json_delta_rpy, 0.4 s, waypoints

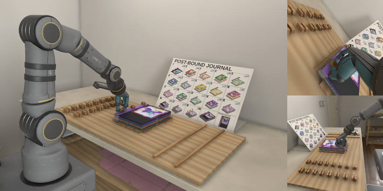R 449 61 890, -1 0 -100, 98 19 -1, 8, tips 15 25 90, 16 54 92, 6 38 53. Base. Camera -265 -634 1254, 75 60 -28, 64 -77 5

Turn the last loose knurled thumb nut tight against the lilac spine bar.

{"arm": {"position": {"x": -0.9, "y": 0.7, "z": -0.2}, "rotation": {"roll": 0.1, "pitch": -0.7, "yaw": -34.6}, "grip": 0.00, "thumb": {"thumb_x": 2.7, "thumb_y": 12.0, "thumb_z": -5.3}, "index": {"index_x": 1.2, "index_y": -11.6, "index_z": -5.2}, "middle": {"middle_x": 0.0, "middle_y": 0.0, "middle_z": -0.1}}}
